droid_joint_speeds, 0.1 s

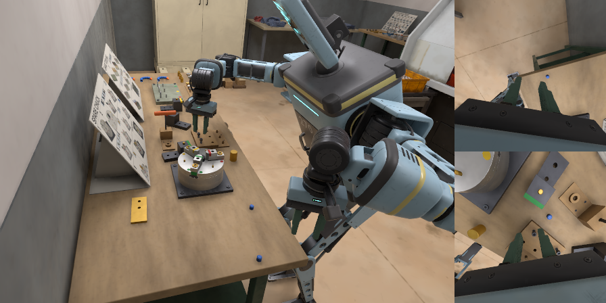R joints 113 48 -80 112 88 -96 9, 477 -222 95, 1 0 -100, 81 -59 1, 31. L joints 130 85 -84 120 -80 105 -83, 383 428 182, 0 0 -100, 87 -49 0, 36. Torso joints 381. Base. Camera 714 813 661, -28 -80 -53, -96 28 8

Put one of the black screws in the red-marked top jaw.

[-0.19, 0.18, -0.06, 0.13, -0.19, 0.16, 0.36, 0.71, 0.00, 0.01, 0.00, 0.00, 0.00, 0.00, -0.01, 0.67, 0.000, 0.000, 0.000, 0.00]
